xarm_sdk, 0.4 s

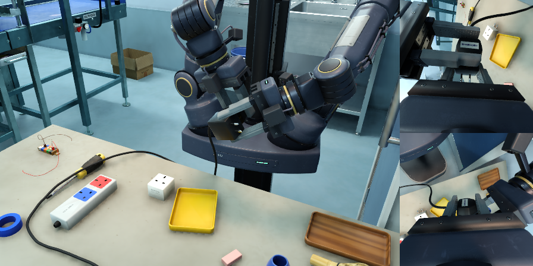R 417 22 252, -10 45 -89, 40 83 38, 42. L 476 12 243, 21 -86 -47, -11 46 -88, 49. Camera 1098 143 591, -83 -26 -50, -30 95 0
right.set_servo_cartesian([416.6, 22.4, 251.9, 156.7, -15.1, 160.8])
right.set_gripper_position(325)
left.set_servo_cartesian([475.7, 12.3, 243.4, -118.1, 0.3, -166.1])
left.set_gripper_position(382)

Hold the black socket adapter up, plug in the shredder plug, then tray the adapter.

right.set_servo_cartesian([429.5, 17.4, 247.6, 157.2, -14.0, 160.2])
right.set_gripper_position(250)
left.set_servo_cartesian([468.6, 12.8, 245.8, -118.0, -0.3, -167.8])
left.set_gripper_position(306)
